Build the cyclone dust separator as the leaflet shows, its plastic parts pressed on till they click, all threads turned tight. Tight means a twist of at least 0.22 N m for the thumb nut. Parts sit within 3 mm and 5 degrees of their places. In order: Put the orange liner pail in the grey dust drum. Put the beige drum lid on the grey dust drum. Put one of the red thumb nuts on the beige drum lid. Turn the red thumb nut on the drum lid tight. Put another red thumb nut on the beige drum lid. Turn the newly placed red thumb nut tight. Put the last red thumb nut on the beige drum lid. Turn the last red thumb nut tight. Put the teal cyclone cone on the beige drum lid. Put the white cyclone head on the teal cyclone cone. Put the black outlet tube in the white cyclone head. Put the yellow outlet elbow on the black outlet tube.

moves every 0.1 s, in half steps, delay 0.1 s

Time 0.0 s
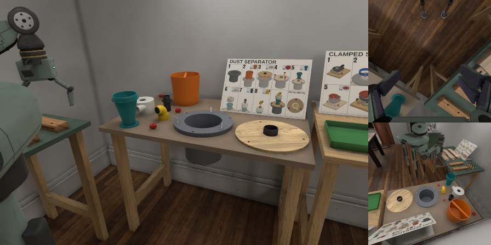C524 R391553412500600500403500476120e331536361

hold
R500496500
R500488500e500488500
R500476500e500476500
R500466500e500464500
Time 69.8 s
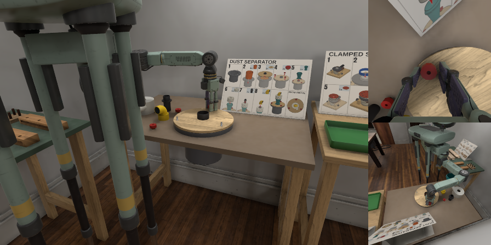C524 R530597523501600500562500422043e441536541

R502500501498382499500
R500500500500382500500
R500500500500386500500
R500500500498404499500
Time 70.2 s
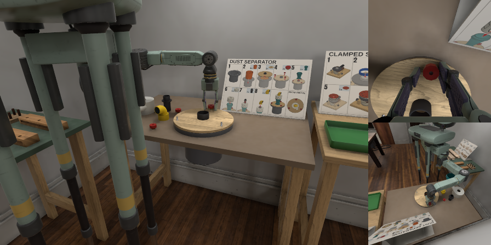C524 R530597523501600500600499499043e441534541

R500500500498426499483
R500500500500456500500
hold
R498500499499498502500
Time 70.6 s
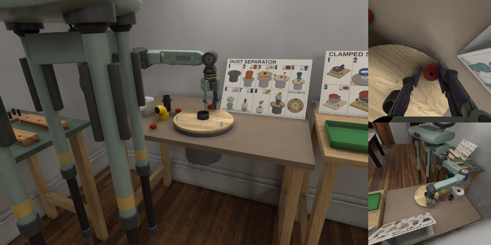C524 R531597523502600500594498534036e441533541

hold
R492500498
hold
R492500498499502502492
hold
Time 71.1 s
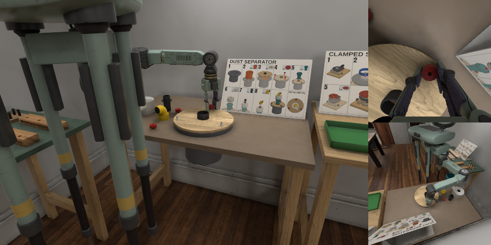C524 R531597523501600500594499534032e442533541

hold
hold
hold
R490500497499530502500
R490500497499564502500e495512503
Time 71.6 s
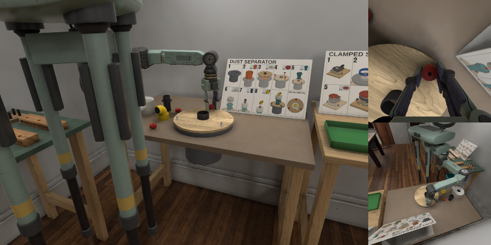C524 R531597523501600500595499532032e442533541

R492500498501592503500e495514503
R492500498501612503500
R492500498501620503500
R494500498501620503500
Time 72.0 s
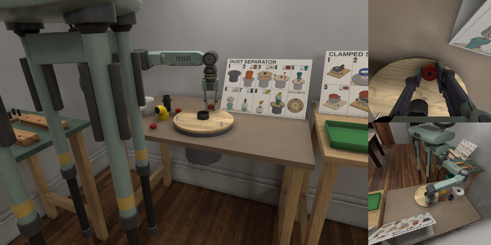C524 R531597523501600500593499463032e441536541

R494500498501622503500
R495500496501620503500
R497500497501622503500
R497500495501624503500
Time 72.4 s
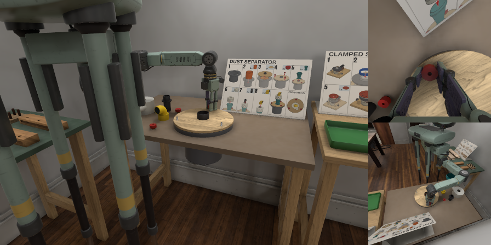C524 R531597523501600500528500404032e441537541

R497500495502620501500
R498500493502624501500e502514501
R496500492502622501500
R497500491502622501500
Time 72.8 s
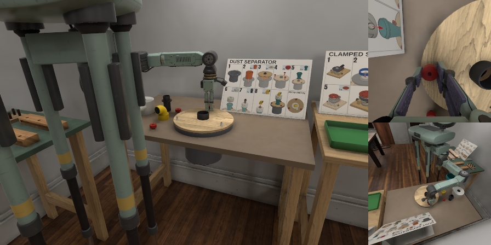C524 R531597524501600500443501418032e441539541

R497500491502622501500
R495500488499622502500
R495500488499624502500
R494500487499624502500
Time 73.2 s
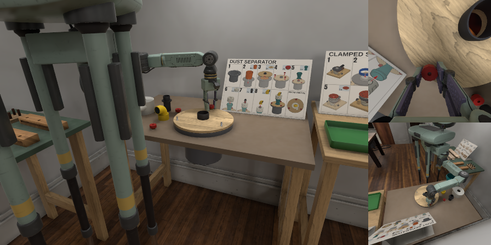C524 R531597524501600501400501493032e442539541

R493500489499622502500
R492500493499622502500
R492500493499622502504
R492500493501618503500e500508500
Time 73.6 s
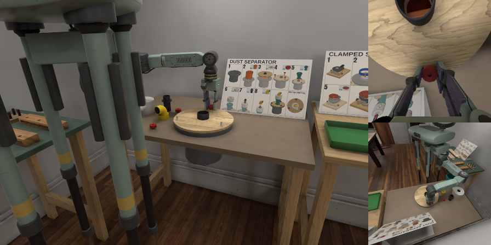C524 R531597523502600500433501574031e441540541

R494500494501602503500e500508500
R494500494501580503512e500504500
R494500494499548502500
hold
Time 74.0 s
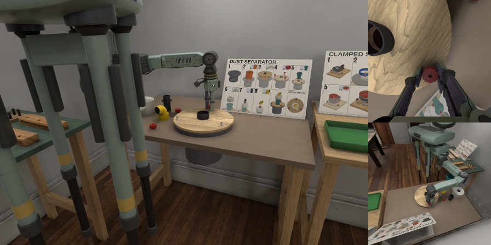C524 R530597523501600500493500600038e441541541

hold
R500500500500496500500
R500500500500470500500
R500500500500440500500
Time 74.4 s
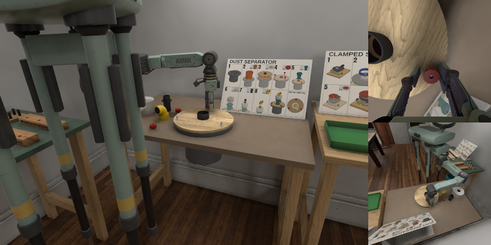C524 R530597523501600500492500600043e441541541

R500500500500412500500
R500500500500392500500
R500500500500380500500e500500500
R500500500500382500500
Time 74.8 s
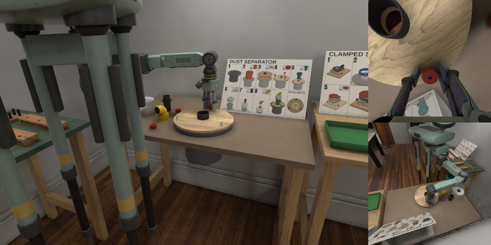C524 R530598523500600500429500571043e441540541

R500500500498382499500
R500500500498380499500
R499500502500382500500
R500500500500384500500e500498500
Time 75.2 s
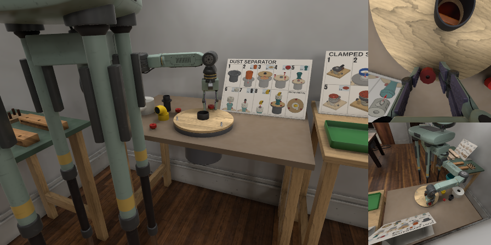C524 R530598523500600500402500478043e441539541

R500500500500382500500
R500500500500380500500
R500500500500380500500
R500500500500380500500e500498500
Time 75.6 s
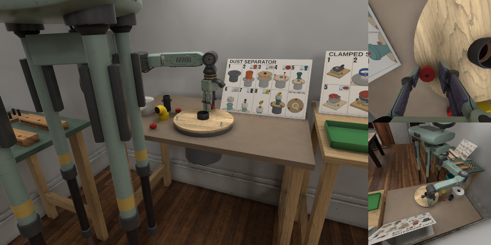C524 R530597523501600500447500415043e441537541

R500500500498384499500
R500500500498382499500
R499500502500382500500
R500500500500380500500e500496500
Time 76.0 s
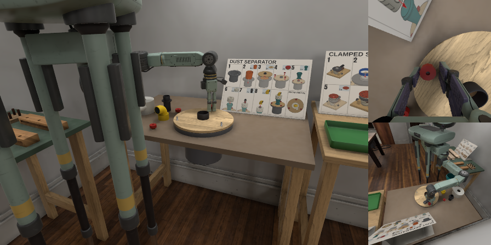C524 R530598523501600500533500405043e441536541

R500500500500382500500
R500500500500382500500
R500500500500382500500
R500500500498384499500
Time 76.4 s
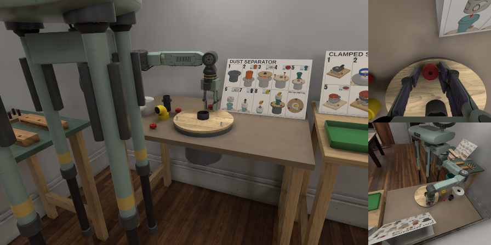C524 R530598523501600500594500466043e441535541

R500500500498402499500
R500500500500424500483
R500500500500458500500e500502500
hold
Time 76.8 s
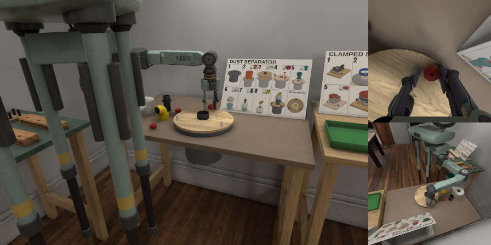C524 R530598523501600500595499532041e441534541

R498500499
hold
hold
R493500496499500502500
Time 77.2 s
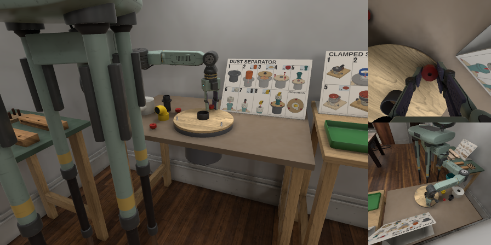C524 R531597523501600500594499534032e442534541

R493500496499500502492
hold
hold
hold
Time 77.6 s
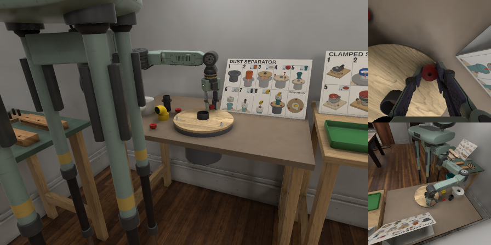C524 R531597523501600500594499535031e442534541

hold
R490500497499532502500
R490500497499566502500
R492500498501592503500
R493500496501610503500
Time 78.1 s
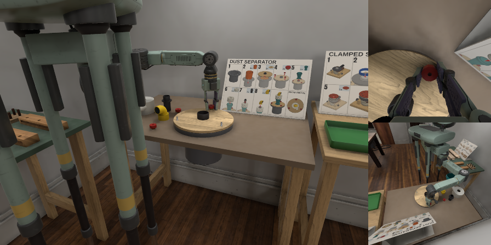C524 R531597523501600500600499493031e442535541

R493500496500618500500
R492500498499624502500
R495500496499624502500
R495500496502620501500
